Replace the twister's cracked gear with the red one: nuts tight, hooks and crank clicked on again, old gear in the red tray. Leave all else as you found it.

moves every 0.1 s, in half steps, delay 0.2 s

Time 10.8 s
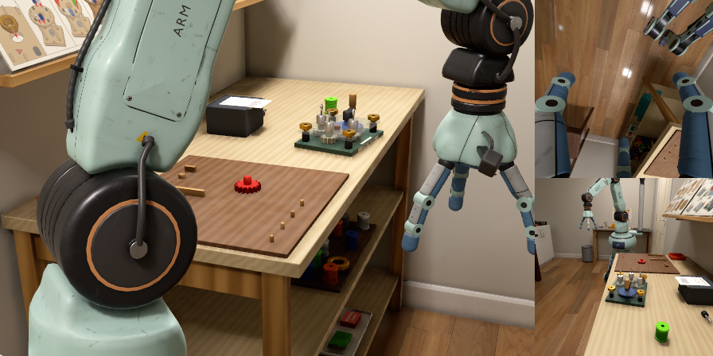C521 R568588453500600500416500555142t500418647i571541647m429541647e503476421

hold
R500498500
Re495506497
Re491516495
Re488522493
Re486524492
Re484528491
Re485530494
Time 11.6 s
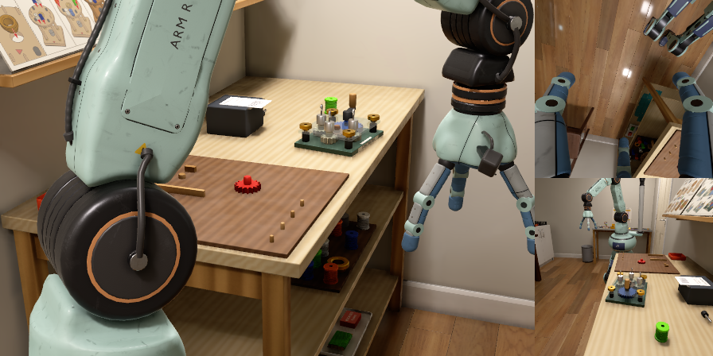C521 R568588453500600500416500555142t500418647i571541647m429541647e502479421

Re485530494
Re487528495
R500500500e490522497
R500502500e494518499
Re498512499
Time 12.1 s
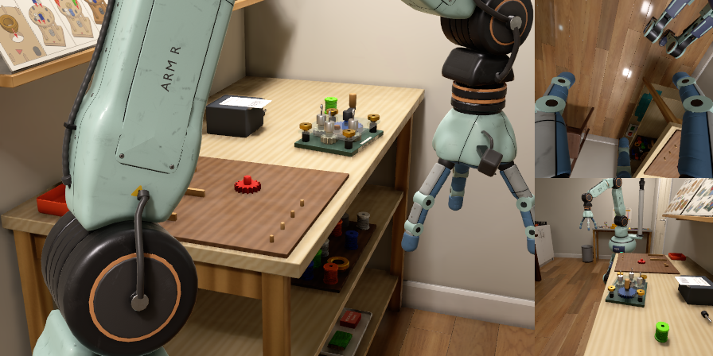C521 R568588453500600500416500555142t500418647i571541647m429541647e497487419

hold
hold
hold
B500499501
B502498503
B503496505
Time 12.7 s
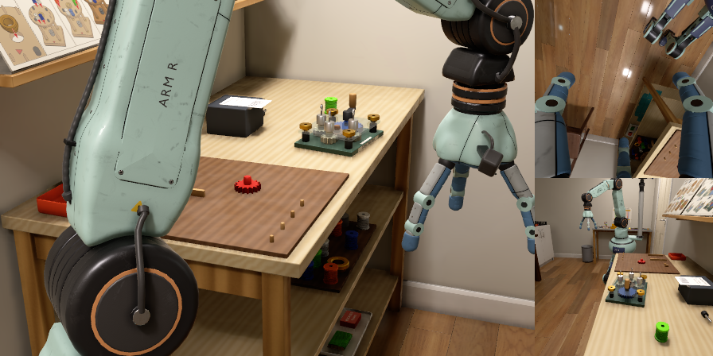C521 R568588453500600500416500555142t500418647i571541647m429541647e496489418

B504495507
B506493510
B508491512
B509489515
B510487517
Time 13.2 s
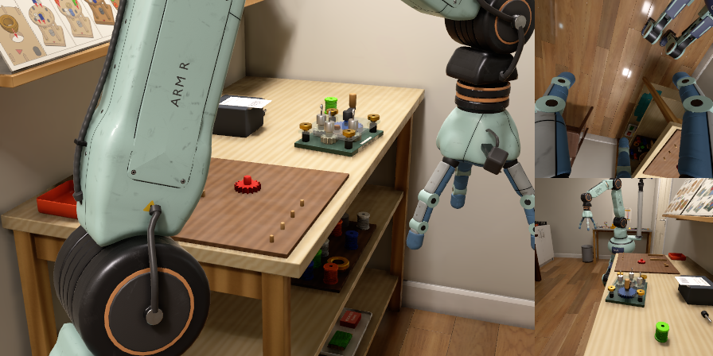C521 R569588455500600500415500553142t500418647i571541647m429541647e499489419

B512485519
B513484521
B514483524
R500500500 B516481526
B517479528
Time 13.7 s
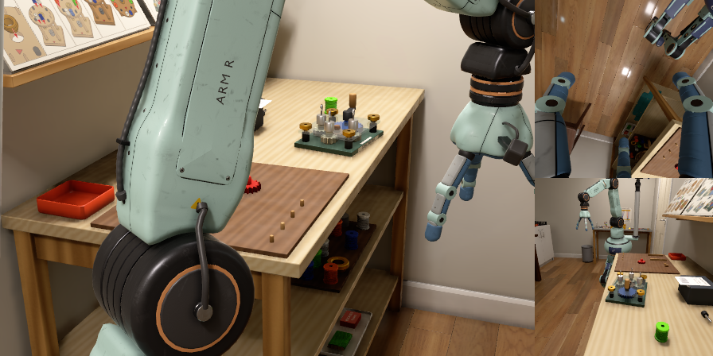C521 R575588462500600500412500547142t500418647i571541647m429541647e508489421

B518478530
B520477532
B521475534
B522473536
B522473537
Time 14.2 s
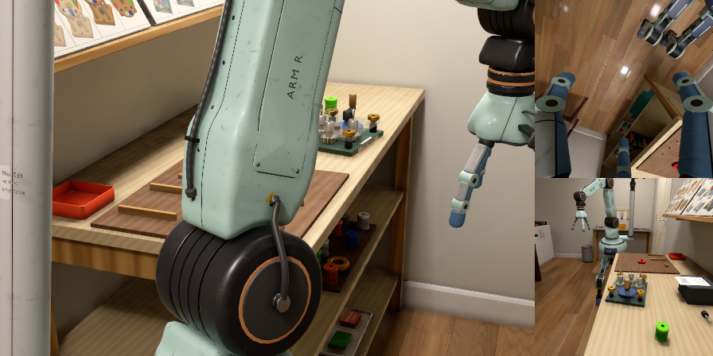C521 R584588474500600500407500537142t500418647i571541647m429541647e521489426

B524472539
B525471541
B526469542
B528467545
B528467545
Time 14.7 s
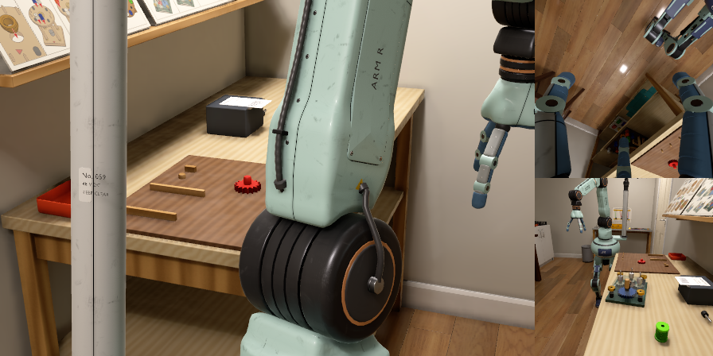C521 R592588491500600500403500523142t500418647i571541647m429541647e537489435

B528467546
B530466548
B530465548
B531464549
B532463551
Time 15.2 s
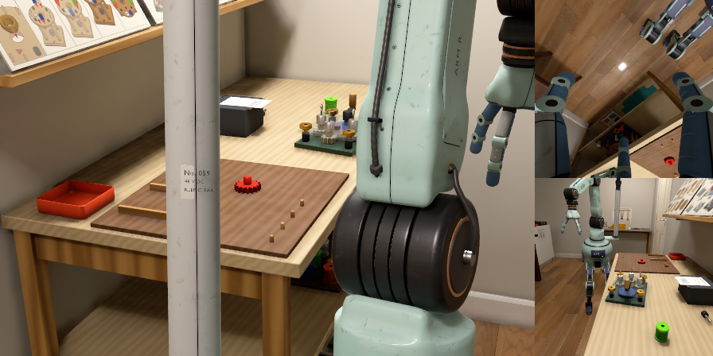C521 R599588514500600500400500505142t500418647i571541647m429541647e554489449

B532463552
B532463552
B533462552
B533461553
B533461554
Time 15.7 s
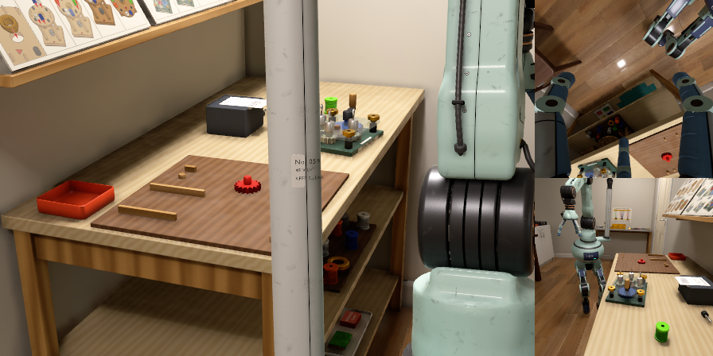C521 R602588540500600500401500486142t500418647i571541647m429541647e571489467

B533462553
B534461554
B534461554
B534461554
B534461554
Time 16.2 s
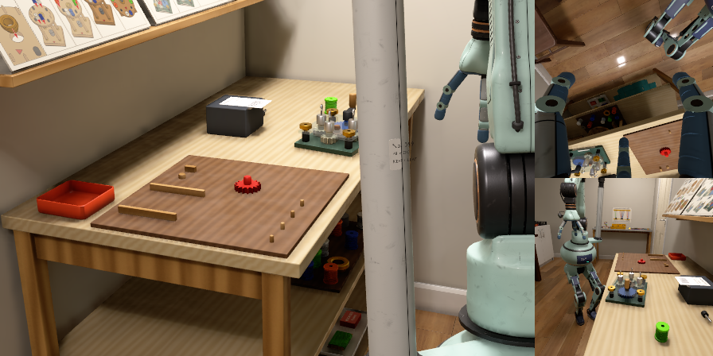C521 R599588567500600500406500466142t500418647i571541647m429541647e584489489

B533462553
B533462553
B533462553
B532463551
B531464550
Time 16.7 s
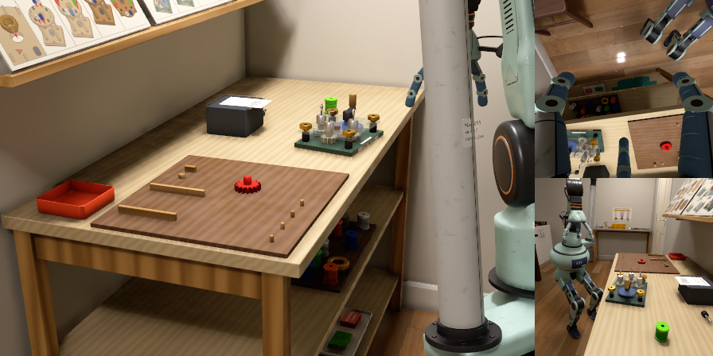C521 R591588593500600500415500447142t500418647i571541647m429541647e592489514

B530465549
B530465548
B530465548
B529466546
B528467546
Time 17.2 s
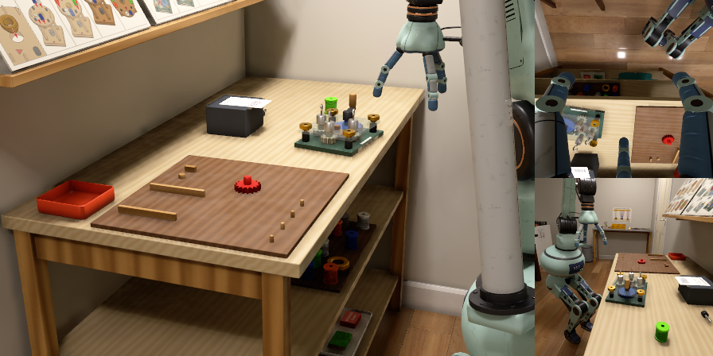C521 R579588616500600500427500432142t500418647i571541647m429541647e595489539

B526469543
B526469542
B526470541
B524471539
B523472538
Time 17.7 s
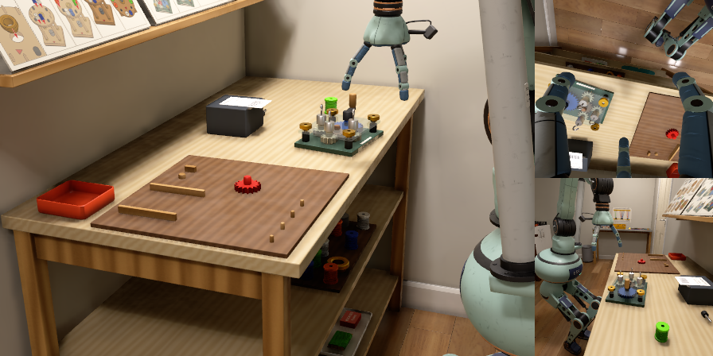C521 R565588633500600500440500420142t500418647i571541647m429541647e594489560

B522474536
B521475534
B520476533
B518478530
B517480528
